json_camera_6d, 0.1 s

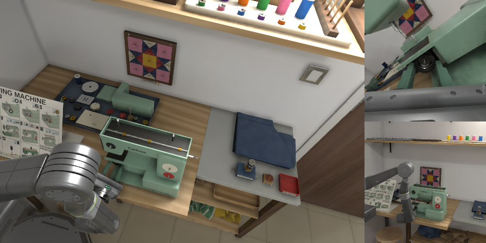R -271 176 910, 18 -70 69, 76 55 35, 39. Base. Camera 892, 12 -63 -77
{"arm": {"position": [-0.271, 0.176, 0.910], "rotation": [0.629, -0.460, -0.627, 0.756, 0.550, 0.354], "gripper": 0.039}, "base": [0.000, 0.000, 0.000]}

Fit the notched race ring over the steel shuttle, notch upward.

{"arm": {"position": [-0.270, 0.174, 0.911], "rotation": [0.629, -0.460, -0.627, 0.756, 0.550, 0.354], "gripper": 0.030}, "base": [0.000, 0.000, 0.000]}
